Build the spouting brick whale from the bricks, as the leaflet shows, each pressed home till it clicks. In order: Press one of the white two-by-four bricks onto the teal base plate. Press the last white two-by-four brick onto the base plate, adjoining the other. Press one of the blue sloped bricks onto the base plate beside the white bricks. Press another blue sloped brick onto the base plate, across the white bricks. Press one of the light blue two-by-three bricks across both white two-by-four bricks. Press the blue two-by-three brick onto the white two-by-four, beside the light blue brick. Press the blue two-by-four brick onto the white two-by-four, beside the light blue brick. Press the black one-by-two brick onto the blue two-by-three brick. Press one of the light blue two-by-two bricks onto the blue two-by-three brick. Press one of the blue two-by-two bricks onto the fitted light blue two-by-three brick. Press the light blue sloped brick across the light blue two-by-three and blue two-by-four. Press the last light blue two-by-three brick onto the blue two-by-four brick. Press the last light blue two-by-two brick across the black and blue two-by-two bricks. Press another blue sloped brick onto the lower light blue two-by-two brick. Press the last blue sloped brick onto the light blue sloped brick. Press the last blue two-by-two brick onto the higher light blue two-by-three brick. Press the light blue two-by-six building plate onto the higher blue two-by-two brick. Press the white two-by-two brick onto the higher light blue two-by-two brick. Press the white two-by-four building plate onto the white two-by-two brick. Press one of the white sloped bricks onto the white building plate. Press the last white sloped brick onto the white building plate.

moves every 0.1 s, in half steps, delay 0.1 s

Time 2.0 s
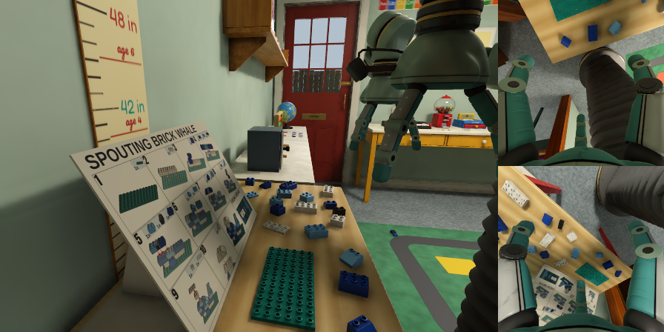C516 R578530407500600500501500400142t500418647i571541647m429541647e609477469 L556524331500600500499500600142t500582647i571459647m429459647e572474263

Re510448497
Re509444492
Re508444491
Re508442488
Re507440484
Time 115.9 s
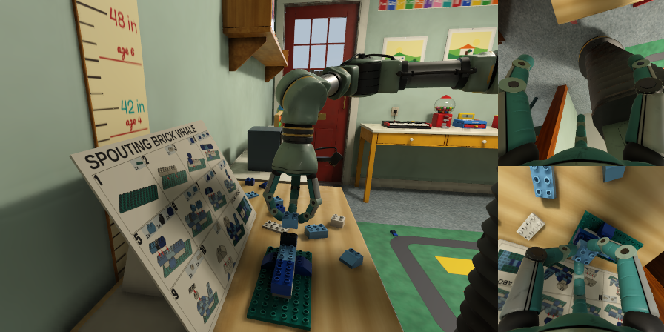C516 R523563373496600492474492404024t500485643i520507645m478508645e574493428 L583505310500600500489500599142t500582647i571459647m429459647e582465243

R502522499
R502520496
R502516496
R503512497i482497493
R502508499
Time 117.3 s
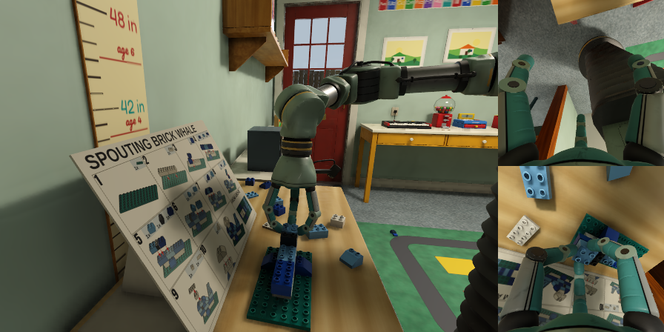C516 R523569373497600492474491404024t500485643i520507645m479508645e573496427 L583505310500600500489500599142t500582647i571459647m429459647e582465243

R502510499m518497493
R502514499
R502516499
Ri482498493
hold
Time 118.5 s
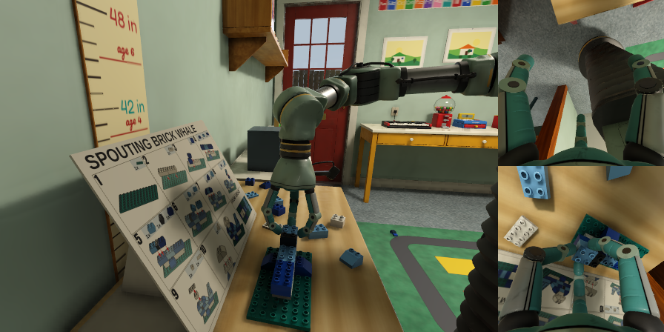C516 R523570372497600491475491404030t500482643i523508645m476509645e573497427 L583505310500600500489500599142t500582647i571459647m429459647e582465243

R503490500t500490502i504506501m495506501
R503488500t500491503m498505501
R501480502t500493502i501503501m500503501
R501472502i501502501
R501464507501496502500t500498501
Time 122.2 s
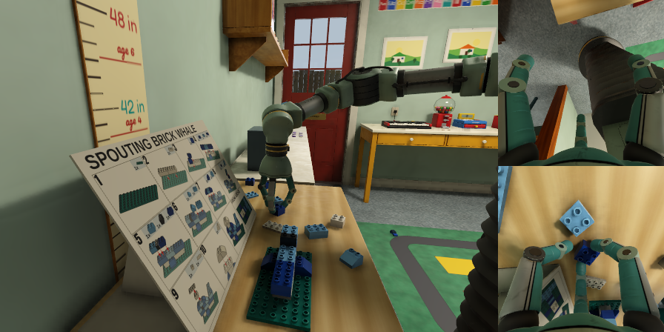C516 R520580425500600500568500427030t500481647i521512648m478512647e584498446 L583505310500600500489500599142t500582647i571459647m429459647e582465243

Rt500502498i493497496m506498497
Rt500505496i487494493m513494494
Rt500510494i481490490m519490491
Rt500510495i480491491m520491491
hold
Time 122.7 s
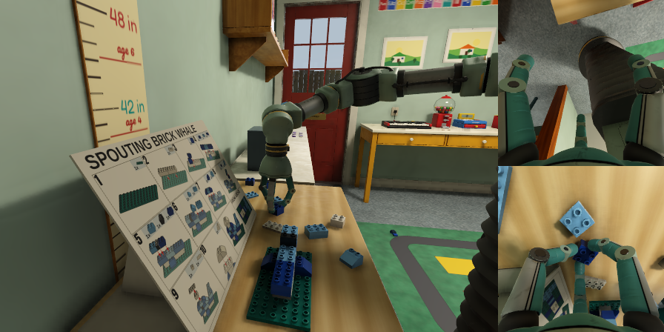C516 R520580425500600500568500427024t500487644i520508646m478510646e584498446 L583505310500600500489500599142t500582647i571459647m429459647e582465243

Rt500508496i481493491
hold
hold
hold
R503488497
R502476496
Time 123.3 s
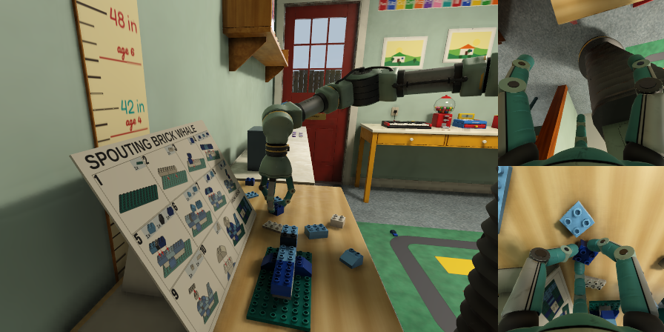C516 R520580425500600500568500427023t500487644i520508646m478510646e584498446 L583505310500600500489500599142t500582647i571459647m429459647e582465243

R501454492500494500500
R502438483500486500500
R503426459500464500500
R504428435502444499500
R503438412502424499500i480494490m520493491
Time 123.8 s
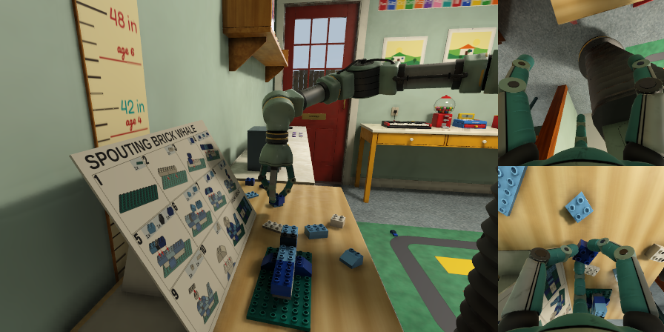C516 R520569420500600500580500440023t500487644i520508646m478510646e583490446 L583505310500600500489500599142t500582647i571459647m429459647e582465243

R501448401502414499500
R501460393502408499500
R501468391502406499500
R501476391502404499500
R501480391499404498500
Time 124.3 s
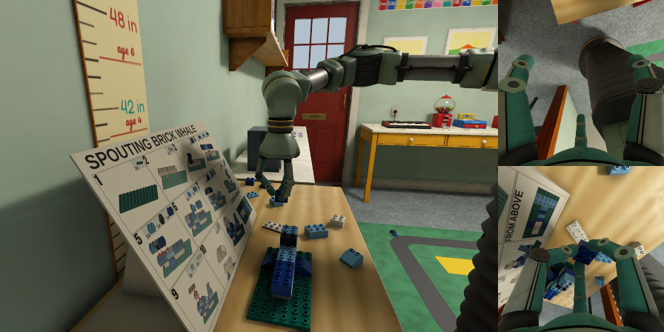C516 R519560398500600501600500502023t500487644i520508646m478510646e577484434 L583505310500600500489500599142t500582647i571459647m429459647e582465243

R501484391499404498500
R501486391499404498500
R502492392502404499500
R502494392502404499500
R502500395500408500500
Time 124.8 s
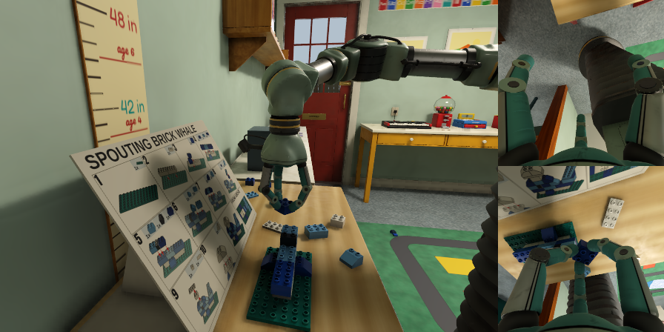C516 R519558375501600502574498567023t500487644i520508646m478510646e571482418 L583505310500600500489500599142t500582647i571459647m429459647e582465243

R503502402499414498500
R502506418499426498500
R502510433499440498500
R501512458500460500500m521494491
R503514475500476500500
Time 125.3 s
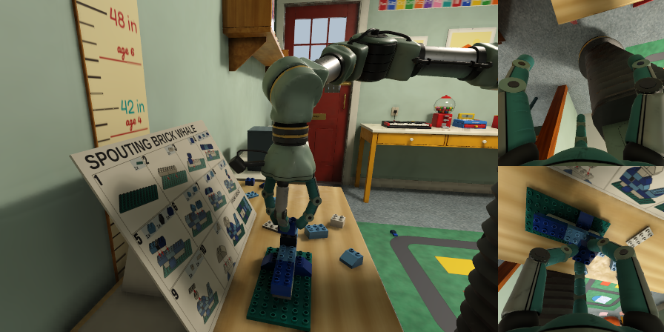C516 R519560357501600502530498595023t500487644i520508646m478510646e568483404 L583505310500600500489500599142t500582647i571459647m429459647e582465243

hold
R503504497
hold
Rt500507496i479495490
hold
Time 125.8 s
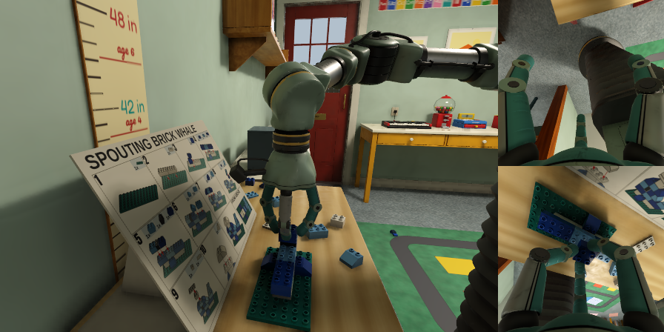C516 R519562356501600502526497596023t500487644i520508646m478510646e567484402 L583505310500600500489500599142t500582647i571459647m429459647e582465243

hold
hold
R503498503
R504498505
hold
hold
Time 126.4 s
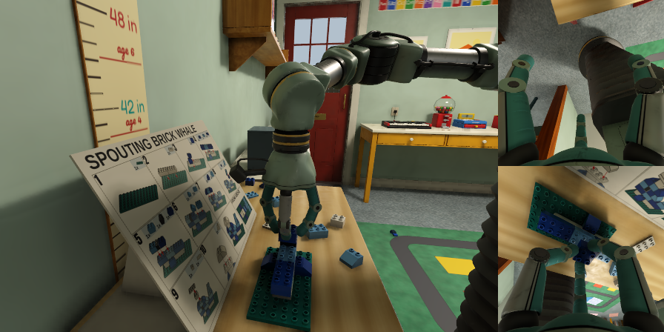C516 R519562356501600502526498596023t500487644i520509646m478510646e567484403 L583505310500600500489500599142t500582647i571459647m429459647e582465243

hold
R501500502504500499500t500506497m521494490
R501504502506500498500
R502514499
R503522500503498497500
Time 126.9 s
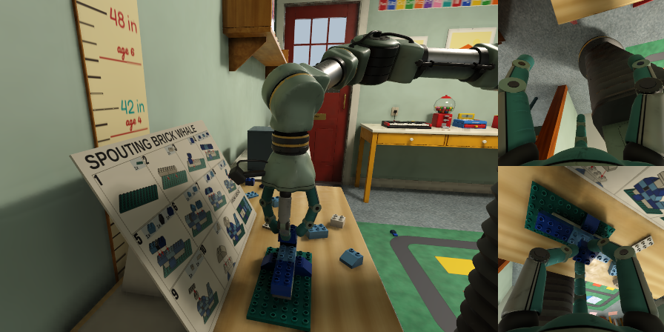C516 R518563356502600505526495596023t500487644i520509646m478510646e567485401 L583505310500600500489500599142t500582647i571459647m429459647e582465243

R504524502
R504520505
R504514505
R504512505
R503508503
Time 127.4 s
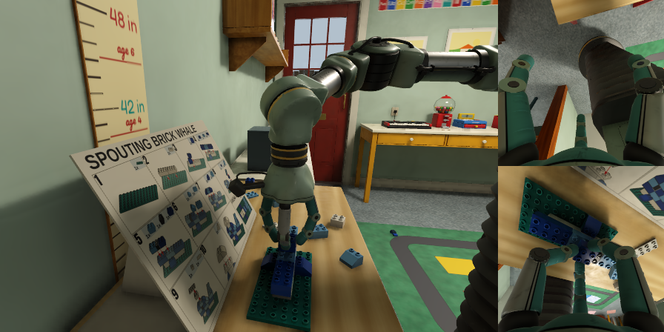C516 R519567357503600505525494597023t500487644i520509646m478510646e567487400 L583505310500600500489500599142t500582647i571459647m429459647e582465243

R504506502
R503502500
Rt500505498m522495490
hold
hold
R504502502498500501500
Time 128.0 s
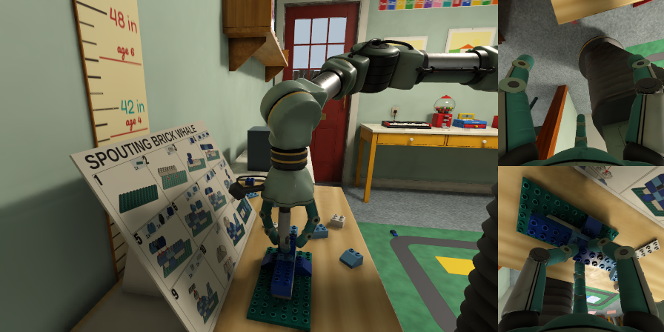C516 R519569357502600506525494597023t500487644i520509646m478510646e567488400 L583505310500600500489500599142t500582647i571459647m429459647e582465243

R504506502
R504508502
R504512502
R503514503
R503514503
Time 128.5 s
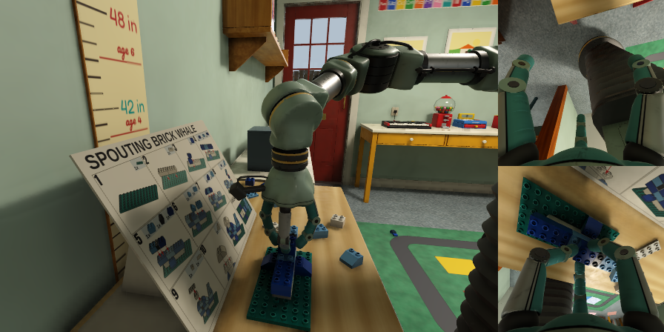C516 R519569357502600505525495597023t500487644i520509646m478510646e567489400 L583505310500600500489500599142t500582647i571459647m429459647e582465243

hold
R504510502i479495490
hold
hold
R503512503491500502500t500504498
R504512505486500501500
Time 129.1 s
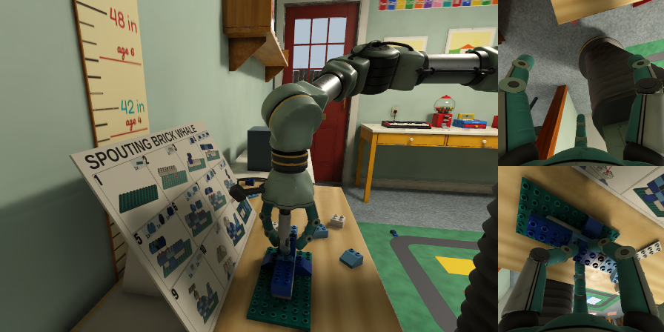C516 R519570357502600505525495597023t500487644i520509646m478510646e567489400 L583505310500600500489500599142t500582647i571459647m429459647e582465243

R504512505486500501500
hold
hold
Ri479495491
hold
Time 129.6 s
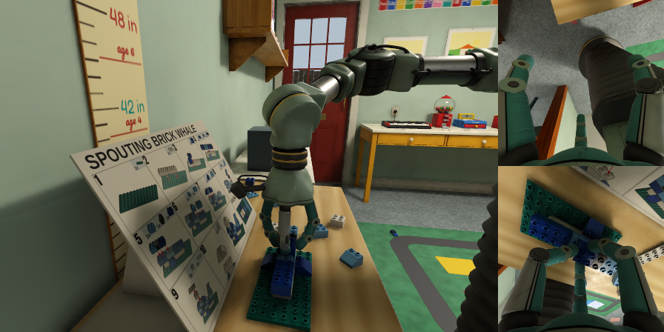C516 R519570357501600498526502597023t500487644i520509645m478510645e567490404 L583505310500600500489500599142t500582647i571459647m429459647e582465243

Rt500503499i485495494m516495494
R504506502t500501499i494499498m506499498
R504498502t500499500i501500500m499500500
Rt500498500i501501500m498501500
R504496502t500497500i502502500m498502500
R504494502t500496500i503503500m497503500
Rt500487502i507506501m494506501
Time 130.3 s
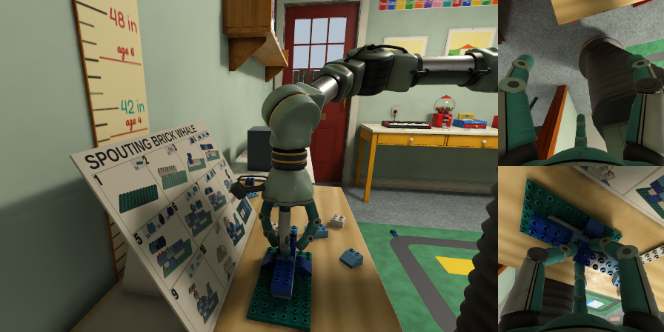C516 R519570357501600498525501597029t500484644i522510646m476511646e567490405 L583505310500600500489500599142t500582647i571459647m429459647e582465243

R503490500t500487502i506506501m495504501
R501488502t500489502i503504501m499502501
R501480502i500501500
R503472500t500497501i499500500
R507460502498504501500
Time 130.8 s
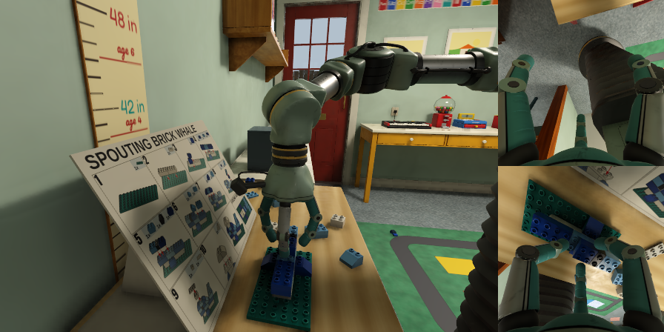C516 R519567357501600498526502597046t500470646i527515646m472515647e567488405 L583505310500600500489500599142t500582647i571459647m429459647e582465243

R518454503500510500500
R546458512500532500500
R576470517502554499500
R600488524503570500500
R610502526503576500500
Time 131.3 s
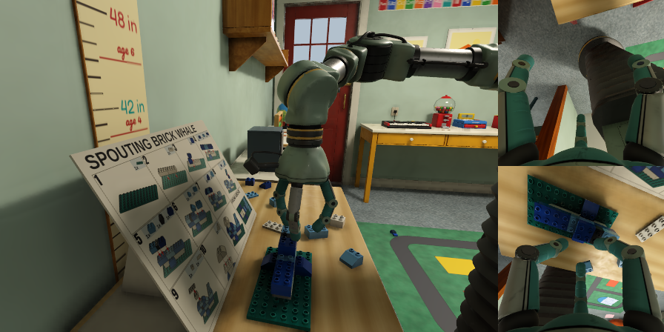C516 R529560359500600498549501587046t500469647i527515646m473515647e570482415 L583505310500600500489500599142t500582647i571459647m429459647e582465243

R610520526502576499500
R603534524502574499500
R586550520502562499500
R564556515502546499500
R539550510502528499500
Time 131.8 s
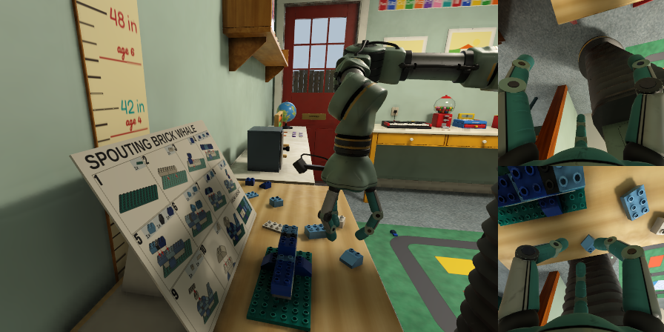C516 R549568364499600500585501553046t500469647i527515646m473515647e573487427 L583505310500600500489500599142t500582647i571459647m429459647e582465243

R521538503
R510520502500506500500
hold
hold
hold
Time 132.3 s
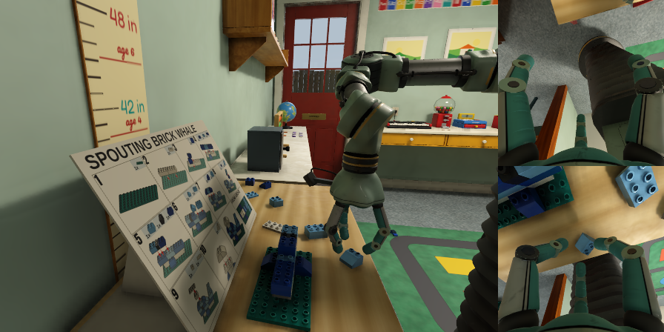C516 R551573365500600500588500547046t500469647i527515646m473515647e573490427 L583505310500600500489500599142t500582647i571459647m429459647e582465243

R502512499
R500524500
R503534500
R501532502
R503524500
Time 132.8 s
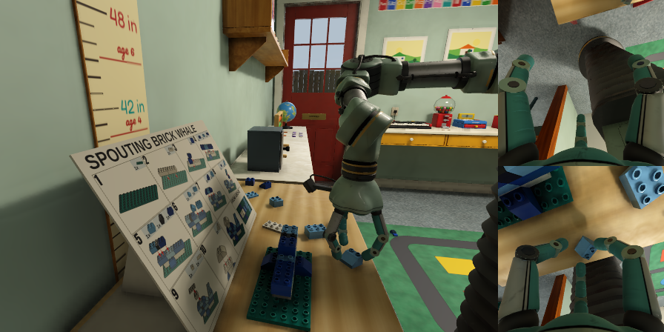C516 R551578365500600500588500548046t500469647i527515646m473515647e573494427 L583505310500600500489500599142t500582647i571459647m429459647e582465243

R503516500
R502506499500500500500
hold
hold
Rt500505500i497498500m504498500
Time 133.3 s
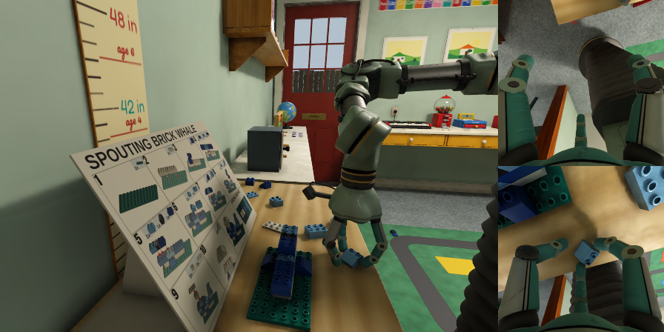C516 R551581365500600500588500548046t500469647i527515646m473515647e573495426 L583505310500600500489500599142t500582647i571459647m429459647e582465243

Rt500512500i490494500m511494500
R503498500t500512500
Rt500506500i491495500m506497500
Ri497500499m503499499
Rt500503498i492497496m508497496
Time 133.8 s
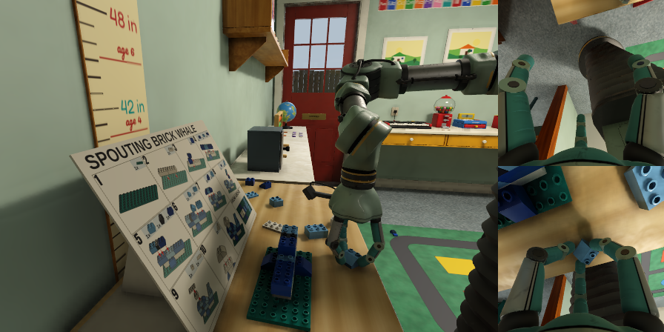C516 R551580365500600500588500548030t500480647i522511648m478511648e573495426 L583505310500600500489500599142t500582647i571459647m429459647e582465243

R500500500t500509496i486494493m515493493
Rt500514493i479490489m522489489
Rm521491489
R503498500t500506497
Rt500501499
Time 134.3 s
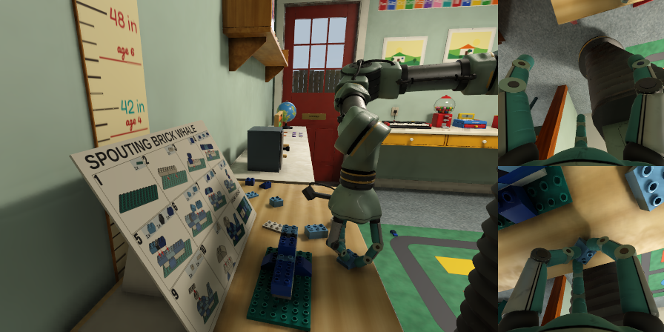C516 R551581365500600500588500548018t500492641i521506646m480505646e573495426 L583505310500600500489500599142t500582647i571459647m429459647e582465243

hold
hold
hold
R503488500t500501500i479496491m521496491
R503474500
R499452498500498500500
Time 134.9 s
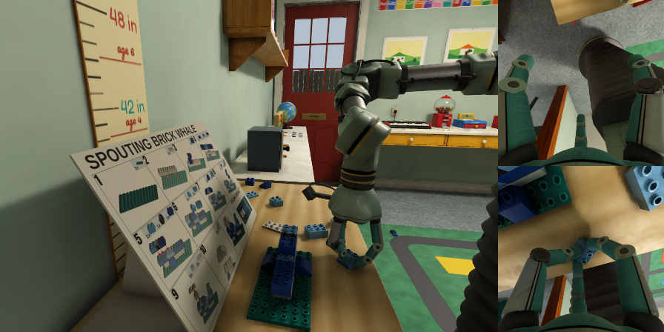C516 R551580365500600500588500548018t500492641i521506645m480505646e573495427 L583505310500600500489500599142t500582647i571459647m429459647e582465243

R491432495500492500500m521496490
R467416485500474500500
R443412474500456500500
R416422460500436500500i478496490
R397440453498424501500m521497490
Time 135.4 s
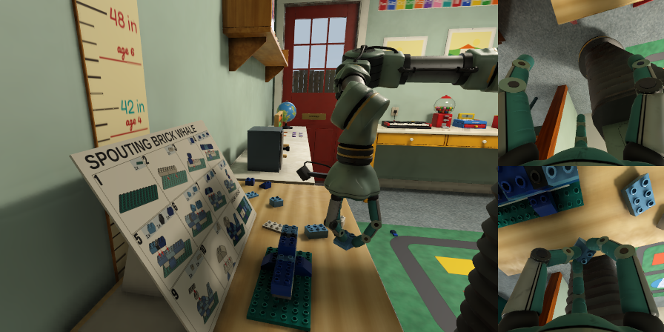C516 R545565362500600500579500561018t500492641i521506645m480505646e572484422 L583505310500600500489500599142t500582647i571459647m429459647e582465243

R390462451498418501500
R394478453498420501500i478497490
R410494460498430501500
R428506466498442504500
R455514480498462504500t500500501m522497490
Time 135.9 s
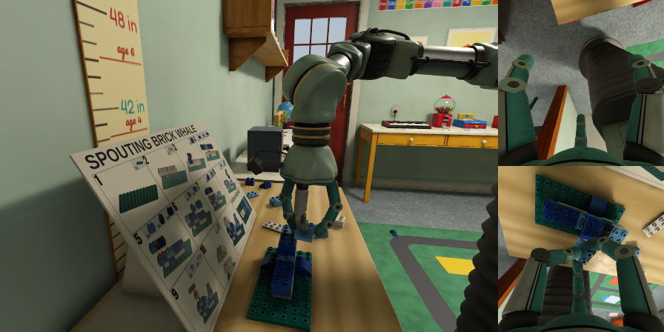C516 R523559352501600499535501594018t500492641i521506645m480505646e567483403 L583505310500600500489500599142t500582647i571459647m429459647e582465243

R476516489500478503500
R490512498
hold
Rt500500499
hold
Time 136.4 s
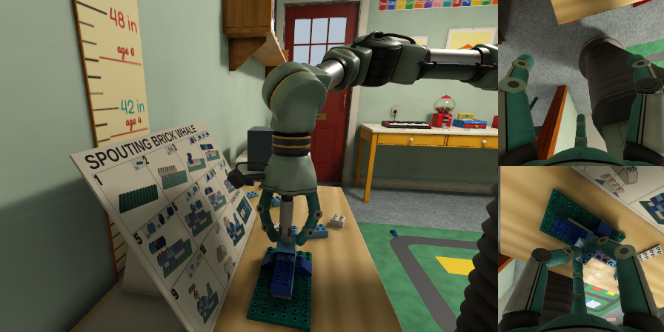C516 R517562350500600499522501598018t500492642i521506645m480505646e567485399 L583505310500600500489500599142t500582647i571459647m429459647e582465243

Rm522498490
hold
R504500502
R501502502i478497490
R501512502t500500501
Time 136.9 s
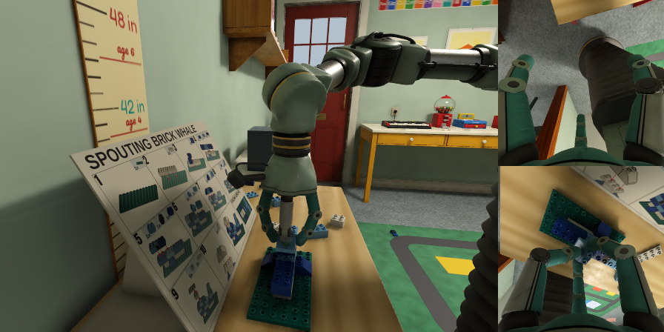C516 R517563350500600499522501598018t500492641i521506645m480505646e567486399 L583505310500600500489500599142t500582647i571459647m429459647e582465243

R501520502
R505524503
R505520506
R505516506i477498490
R503512503
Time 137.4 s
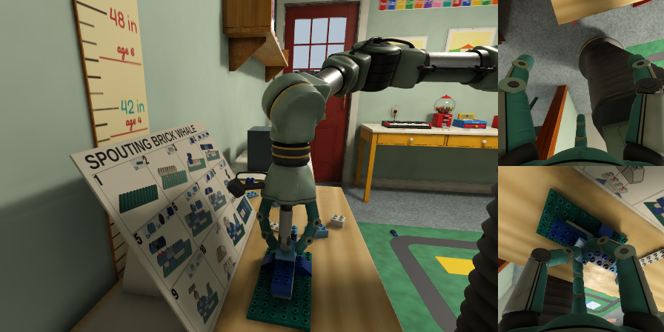C516 R517567350500600499522501598018t500492642i521506645m480505646e567489399 L583505310500600500489500599142t500582647i571459647m429459647e582465243

R503508500
R503504500
R503502500
hold
hold
